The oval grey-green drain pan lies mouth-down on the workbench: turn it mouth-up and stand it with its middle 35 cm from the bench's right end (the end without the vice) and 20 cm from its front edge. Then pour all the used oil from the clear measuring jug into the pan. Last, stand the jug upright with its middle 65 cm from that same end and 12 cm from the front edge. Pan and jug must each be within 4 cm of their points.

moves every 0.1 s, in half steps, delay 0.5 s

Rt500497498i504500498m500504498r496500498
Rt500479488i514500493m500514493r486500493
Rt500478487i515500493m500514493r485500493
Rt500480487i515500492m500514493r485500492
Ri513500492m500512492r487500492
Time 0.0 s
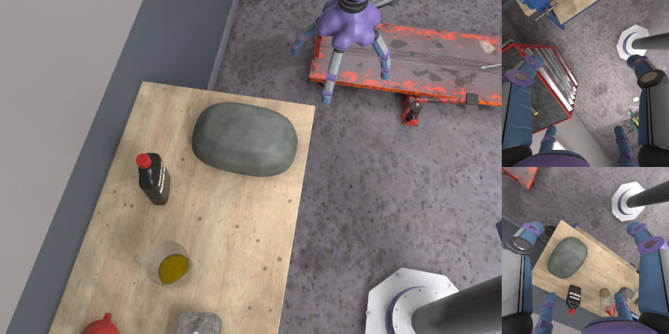C565 R545706415500600500464500407195t500390679i609500679m500609679r391500679 L583696118500600500490500600195t500610679i610500679m500390679r390500679

Ri511500492m500511492r489500492
Ri511500492m500510493r489500492
Ri509500493r491500493
hold
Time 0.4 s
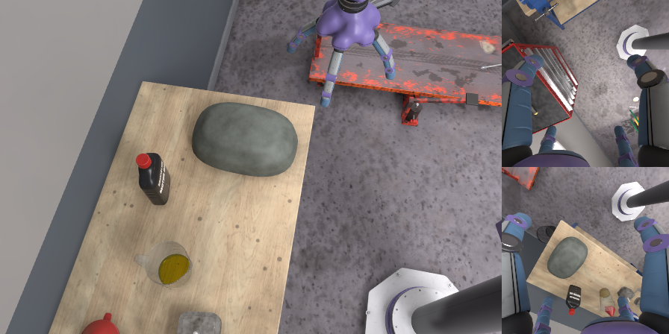C565 R545706415500600500464500407195t500371668i622500673m500622673r378500673 L583696118500600500490500600195t500610679i610500679m500390679r390500679

Rm500501499
hold
hold
R490516501
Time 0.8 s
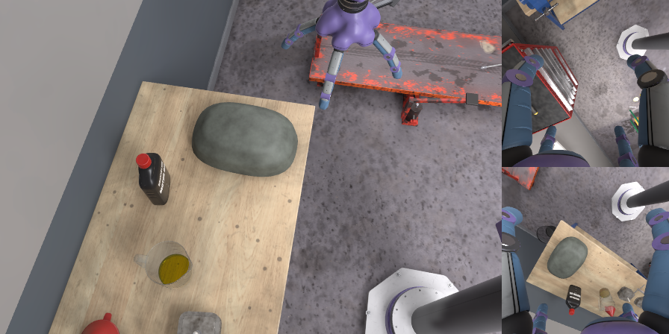C565 R545706415500600500464500407195t500364662i636500664m500635664r364500664 L583696118500600500490500600195t500610679i610500679m500390679r390500679

R479538503501500503500
R462568507500498504500
R449590510500498507500
R440606512501498510500
R436612511500496512500
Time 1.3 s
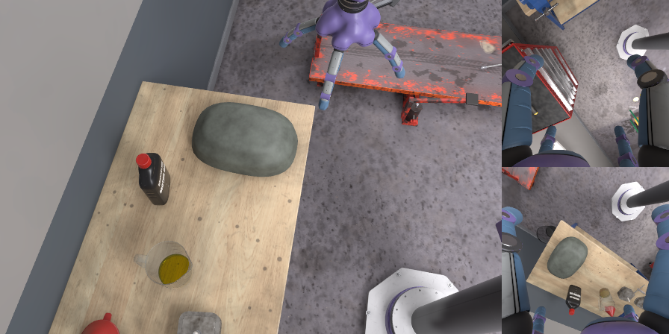C565 R545706415500600500464500407195t500364662i640500661m500636663r360500661 L583696118500600500490500600195t500610679i610500679m500390679r390500679

R436614511500496514500
R435616513501496517500
R436616511500496519500
R438616512500496519500
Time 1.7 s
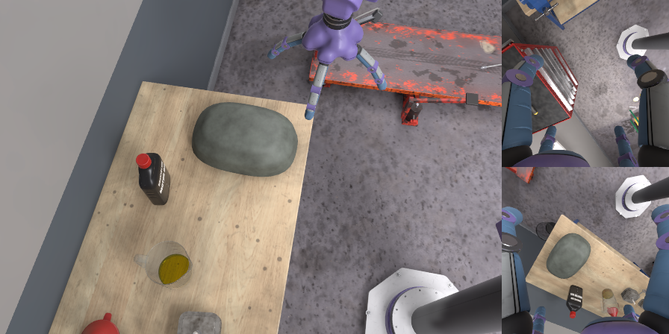C565 R536721416497600500465499406195t500364662i640500661m500636663r360500661 L583696118500600500490500600195t500610679i610500679m500390679r390500679

R438616512500496519500
R439614513500496522500
R446608513500496522500
R452598512502498520500
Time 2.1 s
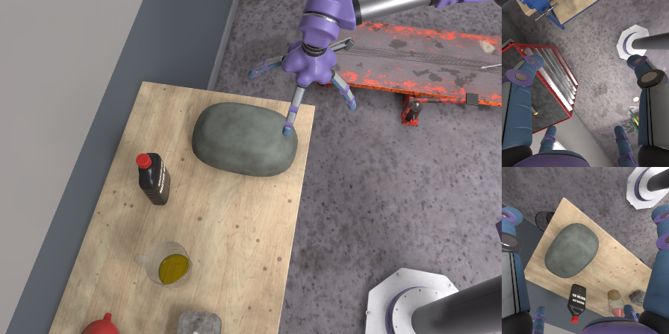C565 R524742418489599500468496405195t500364662i640500661m500636663r360500661 L583696118500600500490500600195t500610679i610500679m500390679r390500679

R458584511501498517500
R466570509502498515500
R474554507501498513500
R480540506501498510500
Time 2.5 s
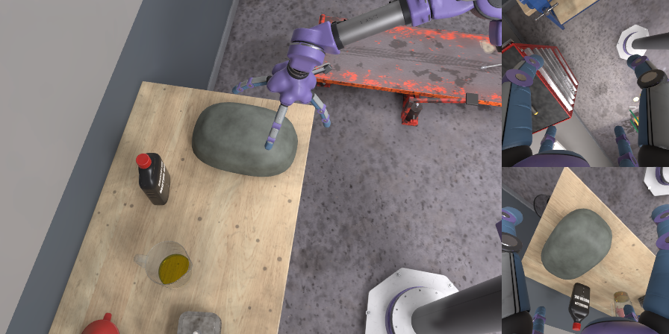C565 R509768421475597498472491404195t500364663i640500661m500636663r360500661 L583696118500600500490500600195t500610679i610500679m500390679r390500679

R486524503502500508500
R493514503501500506500
R497506501
hold
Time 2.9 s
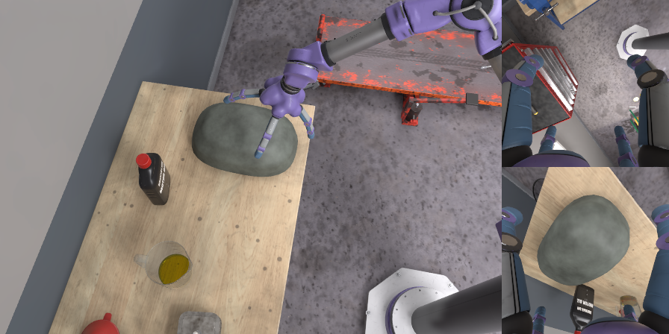C565 R502784423466594498474489404195t500364663i640500661m500636663r360500661 L583696118500600500490500600195t500610679i610500679m500390679r390500679

hold
hold
R497510501
R494524501
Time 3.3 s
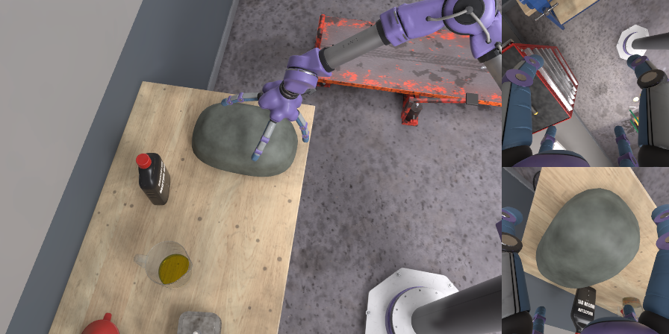C565 R498790424461592498476488404195t500364663i640500661m500636663r360500661 L584696118500600500490500600195t500610679i610500679m500390679r390500679

R491542499
R487552499
R486554500
R487548501
R490538501
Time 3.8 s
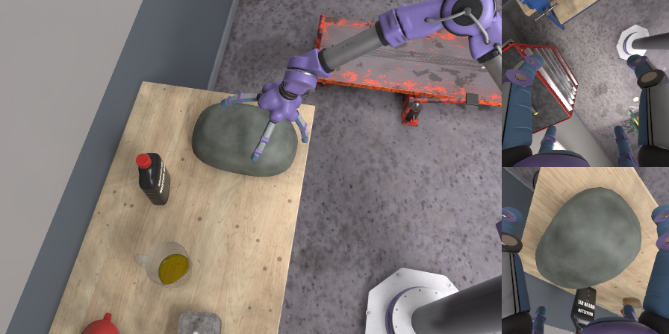C565 R498791424461592498476488404195t500364663i640500661m500636663r360500661 L584696118500600500490500600195t500610679i610500679m500390679r390500679

R494526498
R496512500
hold
R500500500
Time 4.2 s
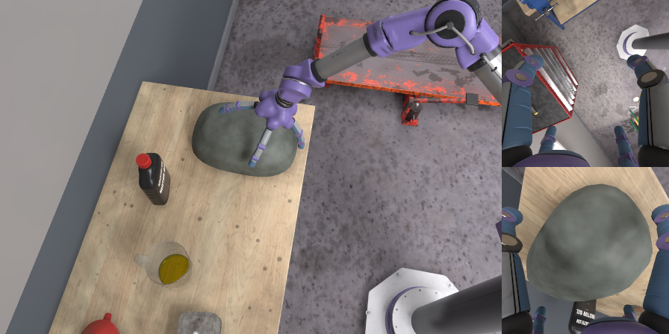C565 R495801424461592498476488404195t500364663i640500661m500636663r360500661 L583696118500600500490500600195t500610679i610500679m500390679r390500679

hold
hold
Rt500498499m500488508
Rt500515511m500484510
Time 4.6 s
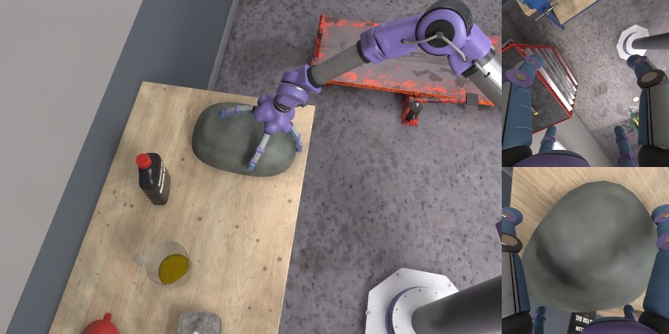C565 R494806423461592498476488404195t500364663i640500661m500636663r360500661 L583696118500600500490500600195t500610679i610500679m500390679r390500679

Rt500516511m500484509
Rt500525515m500483508
Rt500526513m500483507
Rt500527512m500483507
Rt500528510m500482506
Rt500528509m500482506
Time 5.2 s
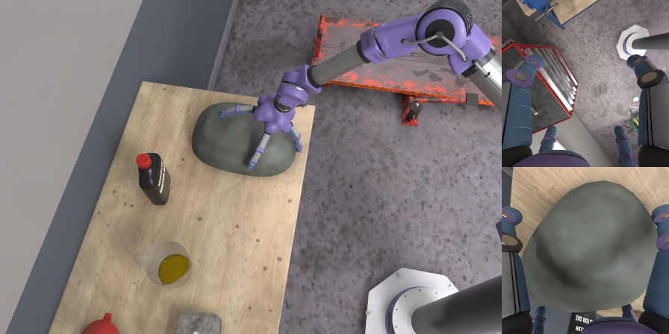C565 R494806423461592498476488404195t500364662i640500661m500631667r360500661 L583696118500600500490500600195t500610679i610500679m500390679r390500679

Rt500528508
R501506498t500529507
Rt500529507
Rt500529507
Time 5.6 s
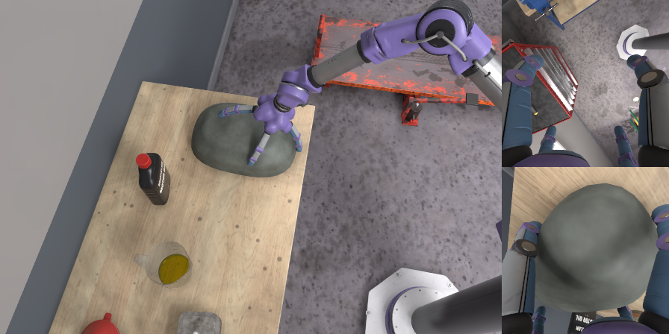C565 R494806424461592499475488404195t500391680i640500661m500614676r360500661 L584696118500600500490500600195t500610679i610500679m500390679r390500679

Rt500528506
R508508495
R514508490
R525508483
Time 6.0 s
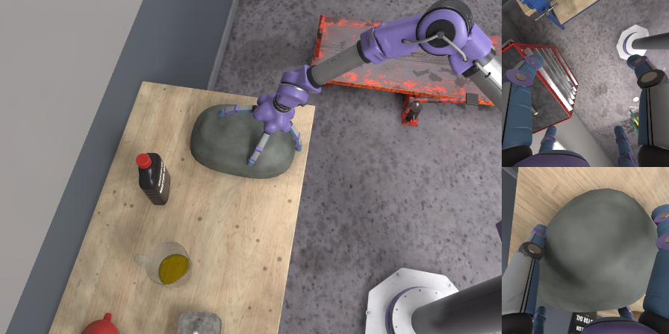C565 R494805424461592500475490404195t500398684i640500661m500618675r360500661 L584696118500600500490500600195t500610679i610500679m500390679r390500679

R537508476
R550508470494502498500
R560508465494504498500
R565510461
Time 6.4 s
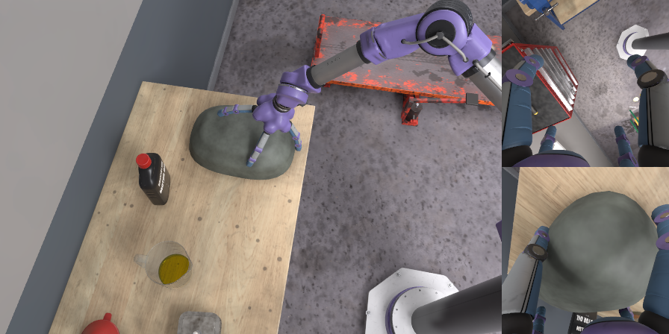C565 R494805424461592501475490404195t500401686i640500661m499620673r360500661 L584696118500600500490500600195t500610679i610500679m500390679r390500679

R567510458496504500500
R565510458497504498500
R559510464495504497500
R547510471
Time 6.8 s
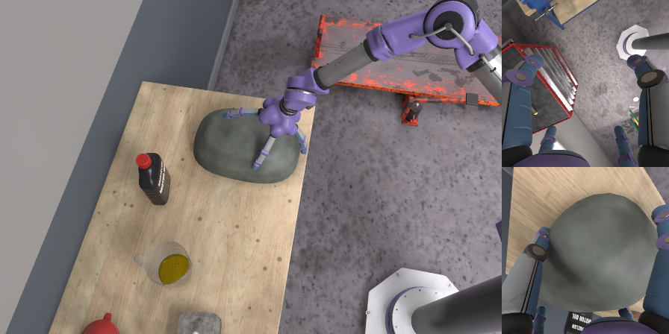C565 R499805420460592500476490404195t500403686i640500661m498621673r360500661 L583696118500600500490500600195t500610679i610500679m500390679r390500679

R536510478496502500500
R523510486
hold
R507510497497502498500
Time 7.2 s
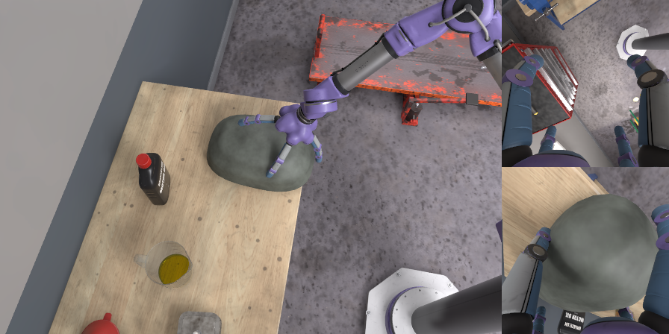C565 R511805413460592501473489404195t500404687i640500661m497621673r360500661 L584696118500600500490500600195t500610679i610500679m500390679r390500679

hold
hold
R504508498t500492497m500507496
Rt500477491m500513492
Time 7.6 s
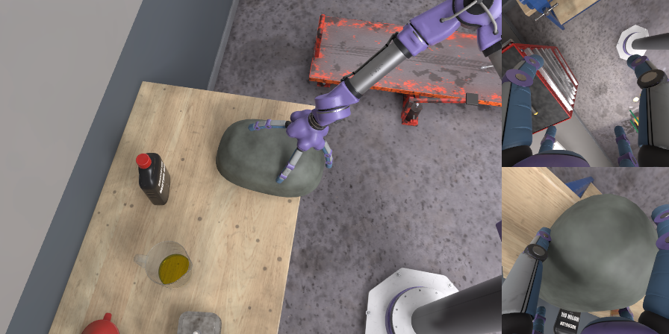C565 R518805409460592501472489405195t500404687i640500661m498621673r360500661 L584696118500600500490500600195t500610679i610500679m500390679r390500679

Rt500478490m501514491
Rt500479489m501513491
Rt500485491m501507495
Rt500486490m501502498
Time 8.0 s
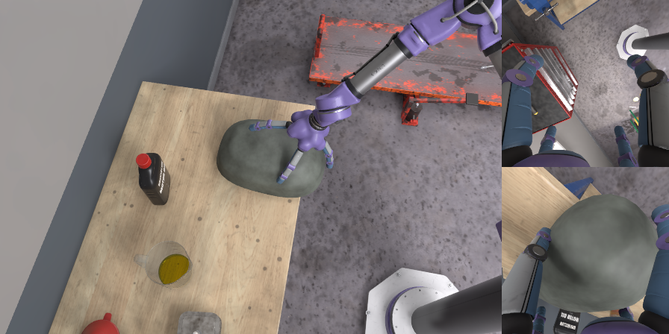C565 R519805409460592501472489405195t500404687i640500661m498622673r360500661 L584696118500600500490500600195t500610679i610500679m500390679r390500679

Rt500488490m501499500
Rm501499501
Rt500496496
hold
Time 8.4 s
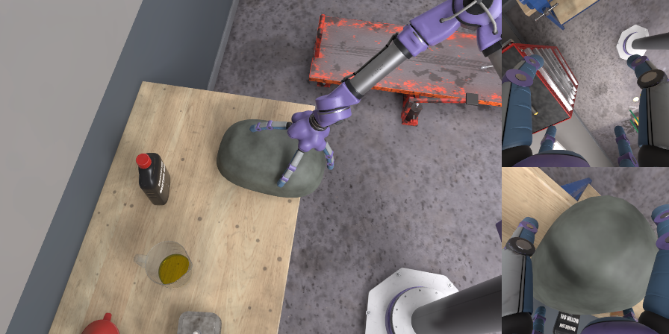C565 R519806408461592500471488405195t500381677i640500661m499635664r360500661 L583696118500600500490500600195t500610679i610500679m500390679r390500679

hold
R502488501t500500499
R504472500
R509456501
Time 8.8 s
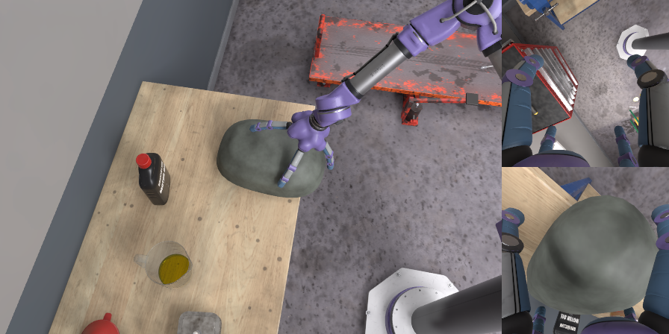C565 R519806408461592500471488405195t500365664i640500661m500637663r360500661 L583696118500600500490500600195t500610679i610500679m500390679r390500679

R514446497500502500500
R521444475491506499500
R529446450485512498500
R537458424476518497500
R541468405472522496500
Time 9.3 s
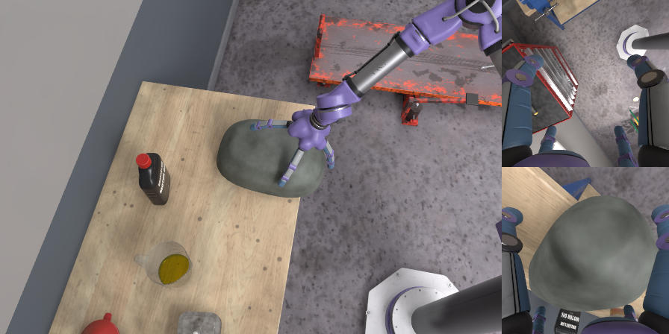C565 R519803408461592500471488405195t500364663i640500661m500637663r360500661 L583696118500600500490500600195t500610679i610500679m500390679r390500679

R542478396470520495500
R541486395469516497500
R534496394467512500500
R528506392465506504500
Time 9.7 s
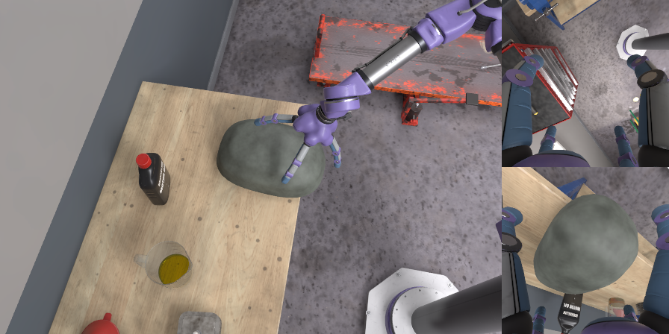C565 R523793405461592498468485406195t500364662i640500661m500637663r360500661 L583696118500600500490500600195t500610679i610500679m500390679r390500679

R519516396466500509500
R510524402465496513500
R502530418468494517500
R498532432471492519500
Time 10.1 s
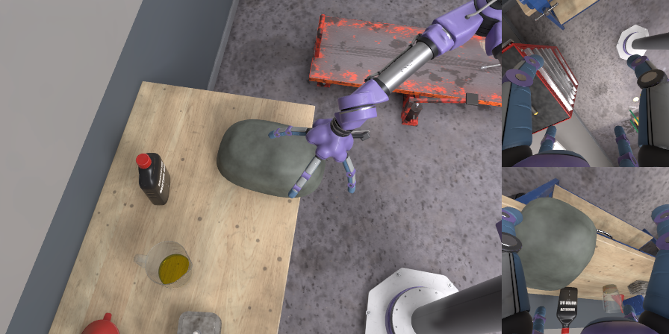C565 R533787383463591484454467418195t500364662i640500661m500637663r360500661 L583696117500600500490500600195t500610679i610500679m500390679r390500679

R496532443473494523500
R496530450474494526500
R499530457475494529500
R501528465477498533500
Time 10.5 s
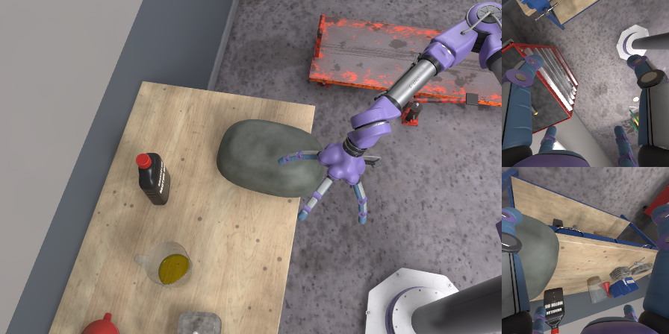C565 R537789361458583464454446429195t500364662i640500661m500637663r360500661 L584696118500600500490500600195t500610679i610500679m500390679r390500679

R505526477477500535500
R509524487480502535500
R511522498485506535500
R516520505486508536500
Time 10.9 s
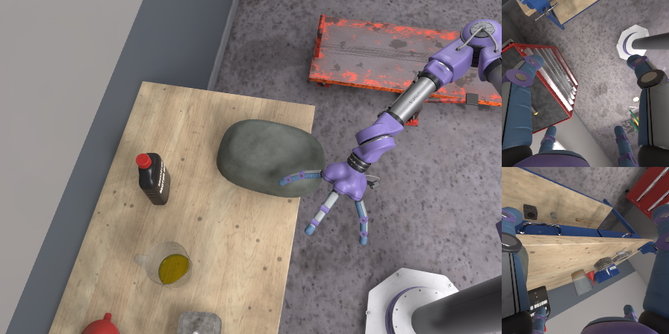C565 R537794348448567447467427440195t500364662i640500661m500637663r360500661 L583696118500600500490500600195t500610679i610500679m500390679r390500679

R519518512490510534500
R518514516492512531500
R520512517496514528500
R523512524498516529500
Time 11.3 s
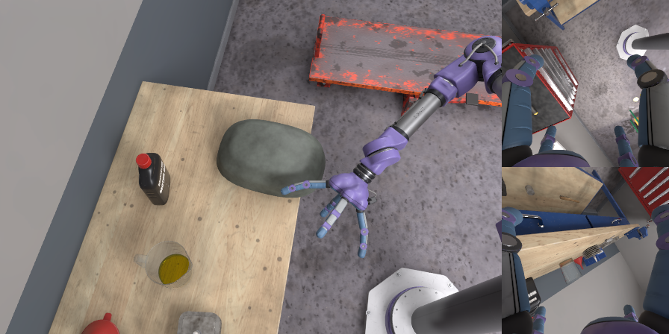C565 R537799342435543437487413453195t500364662i640500661m500637663r360500661 L583696118500600500490500600195t500610679i610500679m500390679r390500679

R526514533498520529500
R529516540498524529500
R530518545497528527500
R531524555496532526500
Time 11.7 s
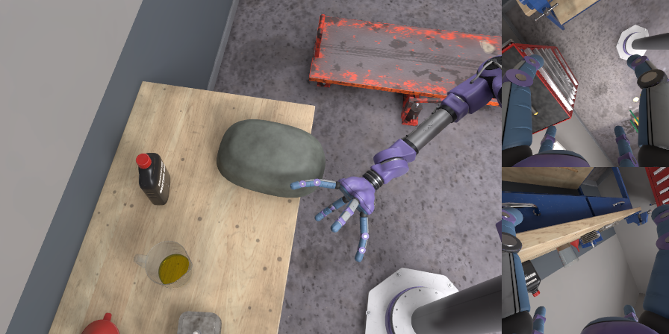C565 R540801344423521440506409460195t500364662i640500661m500637663r360500661 L583696118500600500490500600195t500610679i610500679m500390679r390500679

R533530564492536523500
R534542576485540519500
R533552585478544517500
R528562587469544516500
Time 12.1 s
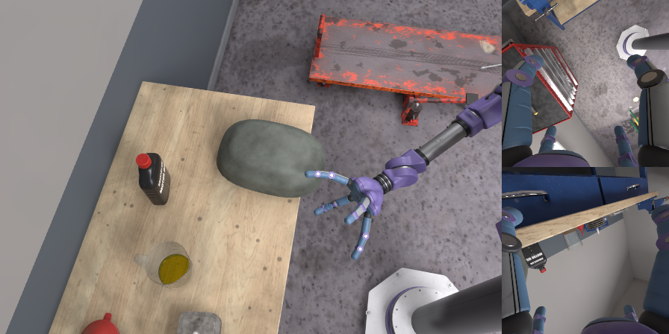C565 R544803350414505449519410460195t500364662i640500661m500637663r360500661 L583696118500600500490500600195t500610679i610500679m500390679r390500679

R523566579462542511500
R517562566461534509500
R511556554464528508500
R506546539470520507500
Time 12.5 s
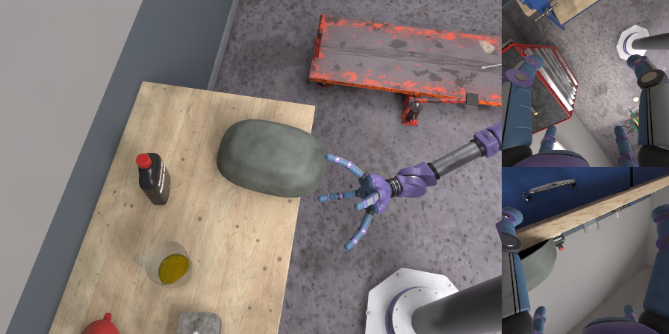C565 R551809365404485475525412459195t500364662i640500661m500637663r360500661 L584696118500600500490500600195t500610679i610500679m500390679r390500679

R503534528475516506500
R503522518482510503500
R500516512490506501500
R500510507493504500500
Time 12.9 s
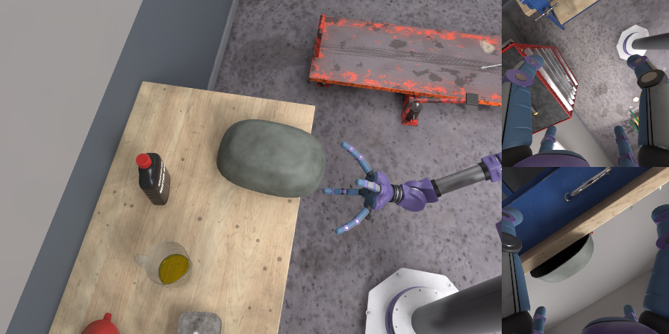C565 R556821383404475508523406474195t500364662i640500661m500637663r360500661 L584696118500600500490500600195t500610679i610500679m500390679r390500679

R500508507494504501500
R500506504
R499502502497500501500
R500500500
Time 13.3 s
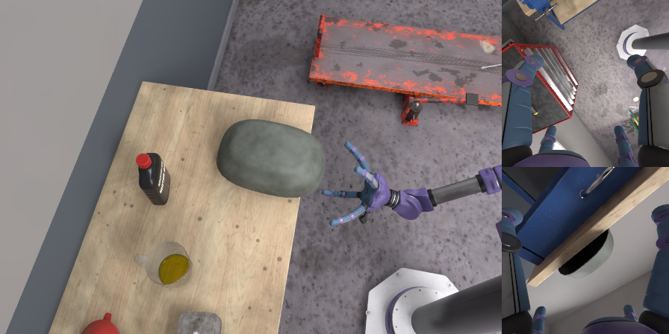C565 R557829390406474523525404489195t500364662i640500661m500637663r360500661 L583696118500600500490500600195t500610679i610500679m500390679r390500679

R500500500500500500500
R500500500
Rt500497498i499500500m500487508r501500500
Rt500513510m500487509
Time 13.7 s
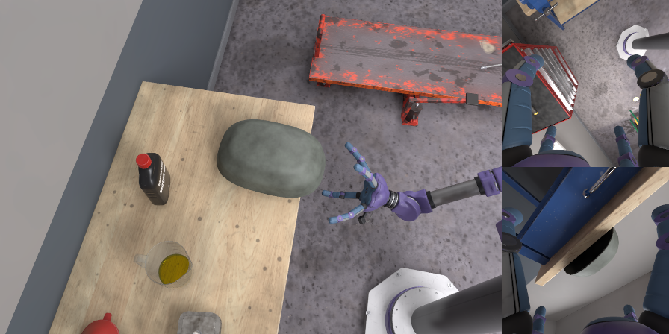C565 R557831391407474527525403492195t500364662i640500661m500637663r360500661 L583696118500600500490500600195t500610679i610500679m500390679r390500679

Rt500518512m500487508
Rt500525515m500489507
Rt500526513i502500499m500490506r498500499
Rt500527511
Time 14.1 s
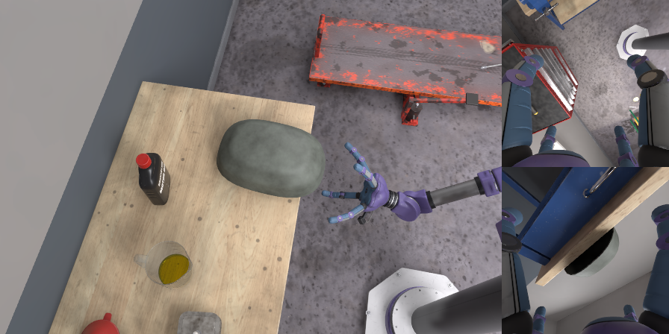C565 R557831391407474527525403493195t500364662i640500661m500637663r360500661 L583696118500600500490500600195t500610679i610500679m500390679r390500679

Rt500528509
Rt500528507
Rt500529504m500499500
Rt500529502
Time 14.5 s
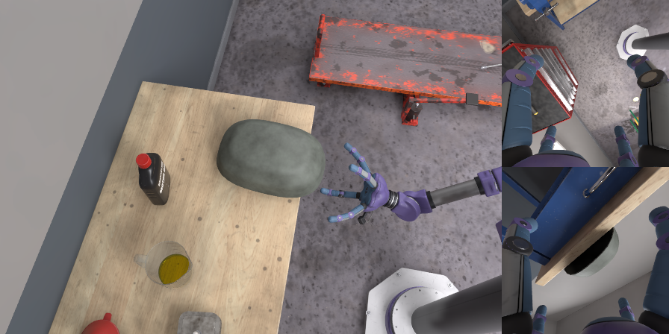C565 R557831391407474527525403493195t500385676i637500662m500620674r363500662 L583696118500600500490500600195t500610679i610500679m500390679r390500679

Rt500530499
Rt500531496
Rt500532492
Rt500532489
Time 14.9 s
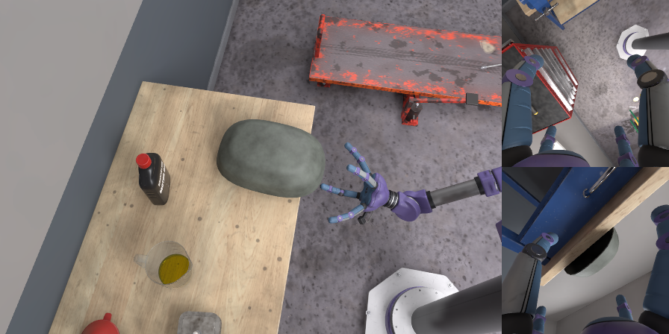C565 R557831391407474527525403493174t500421688i639500661m500615677r361500661 L583696118500600500490500600195t500610679i610500679m500390679r390500679

R493500503t500531485
R484498506t500526486
R469498511t500522487
R457498515t500518489
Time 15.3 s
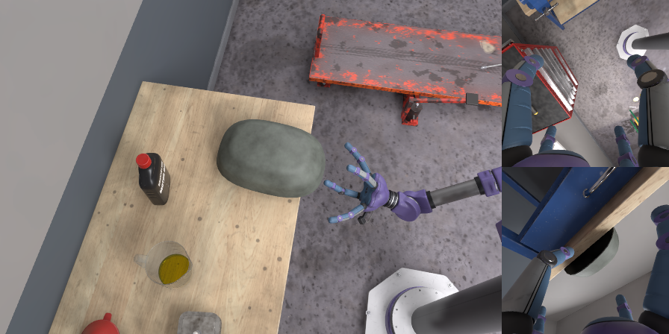C565 R557831391407474527525403493134t500461687i639500661m500614677r361500661 L583696118500600500490500600195t500610679i610500679m500390679r390500679

R448496519500498500500
R445496519
R449496517
R454496516
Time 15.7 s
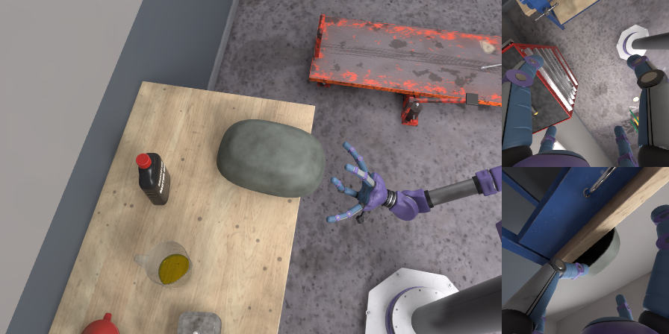C565 R555831392407474527525404493096t500499670i639500661m500614677r361500661 L583696118500600500490500600195t500610679i610500679m500390679r390500679

R465490513
R475484510
R485474505
R492468502
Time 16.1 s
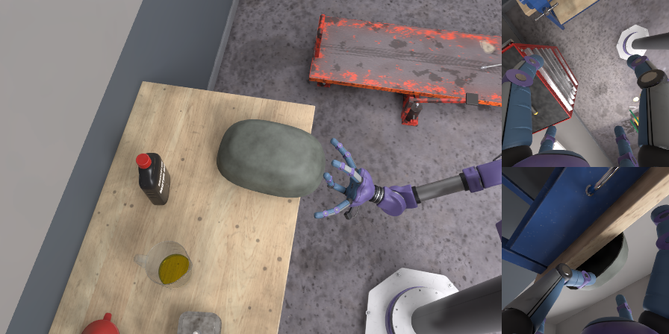C565 R546830395407473526526404493082t500513661i639500661m500614677r361500661 L583696118500600500490500600195t500610679i610500679m500390679r390500679

R497466501498498499500
R497464501
R497468501
R497474501
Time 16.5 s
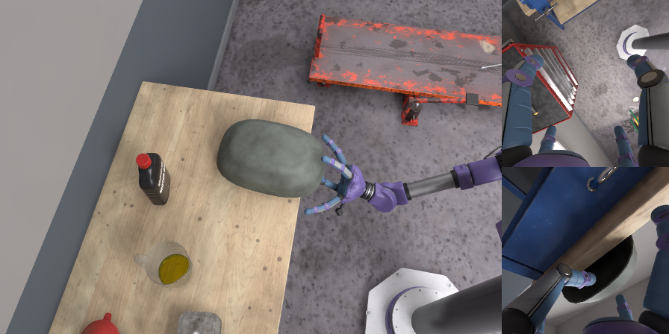C565 R537827398407473526526404493082t500513661i639500661m500614677r361500661 L583696118500600500490500600195t500610679i610500679m500390679r390500679

R497484501
R500492500t500499502
Rt500497505
Rt500495506
